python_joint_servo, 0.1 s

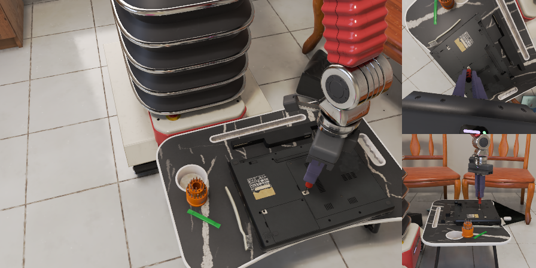R joints -14 88 65 0 27 147, 620 145 378, 0 0 -100, -72 69 0, 16. Camera 922 -190 1023, -58 17 -79, 29 96 -1
arm.servo_j([-0.236, 1.537, 1.136, 0.005, 0.465, 2.565])
arm.gripper.move(0.016)

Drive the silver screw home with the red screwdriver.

arm.servo_j([-0.234, 1.542, 1.123, 0.008, 0.475, 2.116])
arm.gripper.move(0.007)
